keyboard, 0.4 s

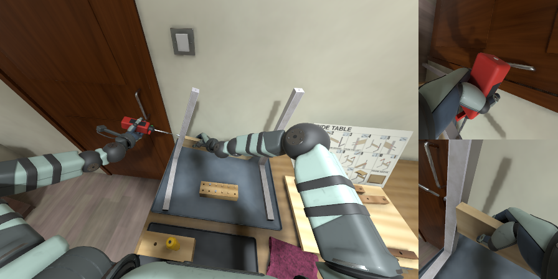R -75 546 465, -73 68 13, 8 -10 99, 10, tips 13 24 104, 18 46 105, 3 48 105, -10 49 102. L -307 418 495, 41 -31 86, 33 -83 -45, 9, tips 18 -26 100, 18 -51 104, 3 -46 100, -10 -53 101. Base. Head 6 48. Camera 700, 0 74 67, 100 0 0

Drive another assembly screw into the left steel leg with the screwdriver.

R> x10 thumb 1 0 -1 index 0 1 1 middle 0 -2 -1 L> d13 r35 w3 k1 q1 j13 x9
